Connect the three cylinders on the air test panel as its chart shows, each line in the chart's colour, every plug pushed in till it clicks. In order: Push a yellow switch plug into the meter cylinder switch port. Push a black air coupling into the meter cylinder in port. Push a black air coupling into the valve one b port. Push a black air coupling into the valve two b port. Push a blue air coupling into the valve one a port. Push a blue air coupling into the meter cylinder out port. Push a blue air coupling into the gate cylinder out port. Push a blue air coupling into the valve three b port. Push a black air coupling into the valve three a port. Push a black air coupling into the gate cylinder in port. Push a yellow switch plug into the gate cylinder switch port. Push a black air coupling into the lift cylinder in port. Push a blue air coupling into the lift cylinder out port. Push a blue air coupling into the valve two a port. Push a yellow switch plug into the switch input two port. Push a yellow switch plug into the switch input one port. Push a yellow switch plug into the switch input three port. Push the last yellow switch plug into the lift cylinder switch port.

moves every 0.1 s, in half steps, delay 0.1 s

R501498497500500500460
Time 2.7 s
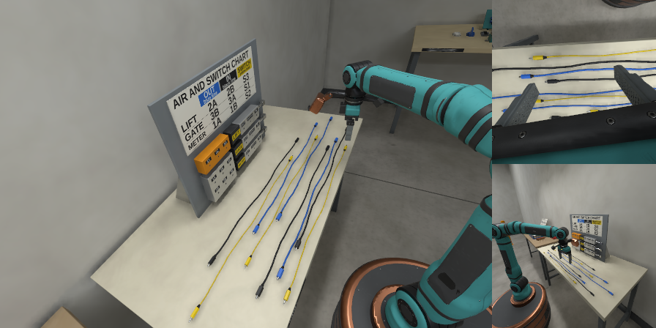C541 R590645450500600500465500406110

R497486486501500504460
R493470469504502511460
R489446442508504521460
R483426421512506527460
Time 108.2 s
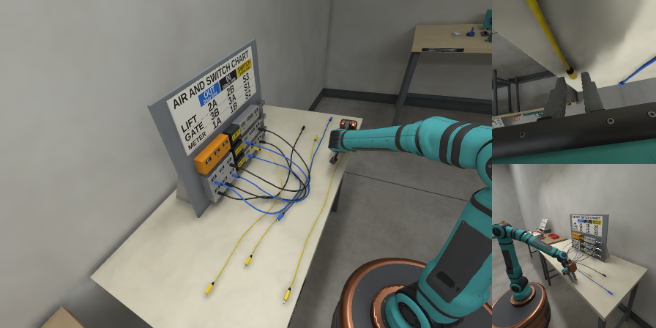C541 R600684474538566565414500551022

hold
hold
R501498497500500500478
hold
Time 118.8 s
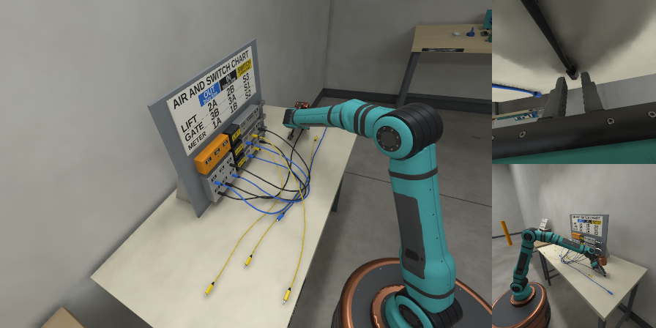C541 R560684527535565567411500546021

R501502497
hold
R501496497500500500478
hold
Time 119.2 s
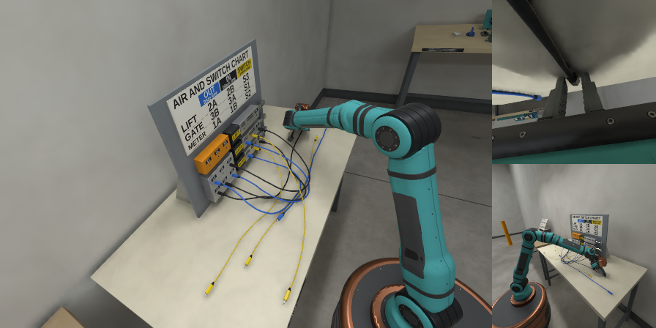C541 R560685527535565567411500546021

hold
hold
R501492497
R498472496500498500500
R496444493500494500500
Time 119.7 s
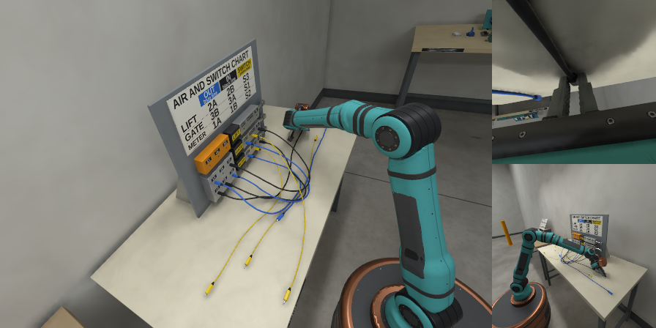C541 R560685527535566567411501546013

R483414480501482502500
R468398462501466502500
R451400448501452502500
R441414437500444500500
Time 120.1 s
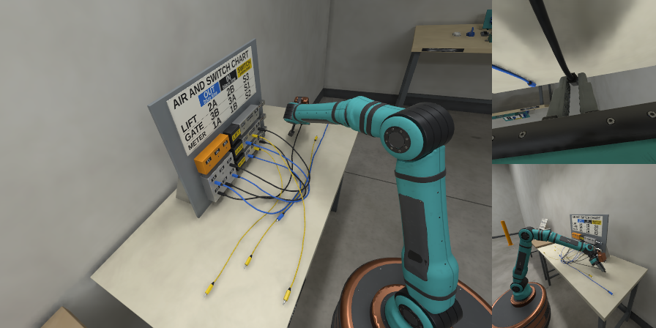C541 R557672524528566570407500537013

R436428434500438500500
R437432431500438502500
R441436432500440502500
R442440434500442502500
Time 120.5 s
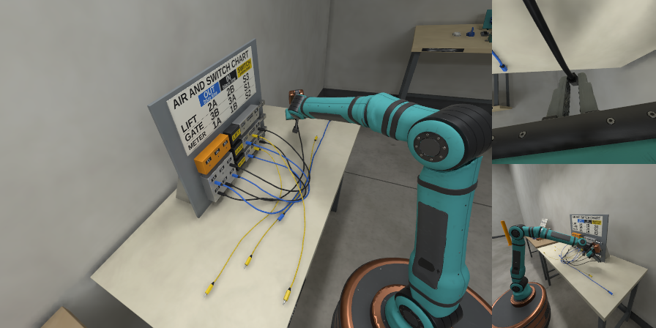C541 R545658513501565576400501500013

R444446437500444502500
R447448437500446502500
R447450435499446502500
R446450433499444502500
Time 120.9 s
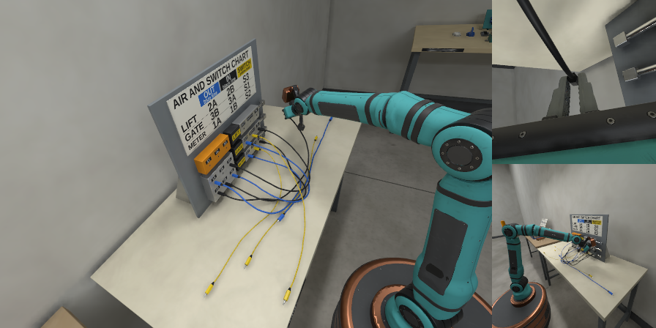C541 R534648501474565571406501465013

R445448430499442502500
R441444426499438502500
R435444426499438502500
R422450440499442502500
